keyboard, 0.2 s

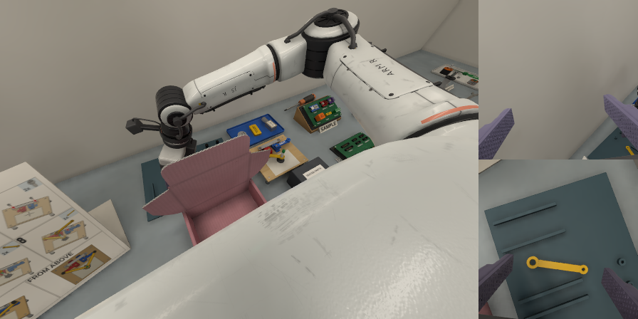R -192 442 268, -25 97 2, 5 -1 100, 126. L -425 -4 68, 11 28 95, 98 13 -15, 128. Base. Head -30 54. Camera 510, 0 81 58, 100 0 0

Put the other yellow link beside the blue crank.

R> s1
